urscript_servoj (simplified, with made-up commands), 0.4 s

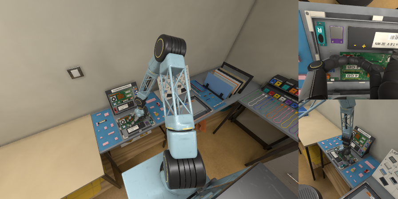R joints 23 50 21 119 -48 19 -55, 600 -38 12, 0 4 -100, -4 100 4, 0, tips 0 -12 157, 30 124 157, 0 8 159, -30 124 157. Torso joints 564. Base. Camera 10 168 936, 62 -30 -72, -44 -90 0
servoj([0.4053, 0.8775, 0.3682, 2.0849, -0.8389, 0.3242, -0.9596])
rq_move(255)
set_thumb([0.000, -0.012, 0.157])
set_index([0.030, 0.124, 0.157])
set_middle([0.000, 0.008, 0.159])
set_ring([-0.030, 0.124, 0.157])
set_torso([0.564])
set_base([0.000, 0.000, 0.0000])

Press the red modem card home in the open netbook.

servoj([0.3989, 0.8911, 0.3606, 2.0805, -0.8431, 0.3154, -0.9559])
set_thumb([0.000, -0.013, 0.157])
set_index([0.030, 0.123, 0.158])
set_middle([0.000, 0.006, 0.160])
set_ring([-0.030, 0.122, 0.159])
set_torso([0.562])
set_base([0.000, 0.000, 0.0002])
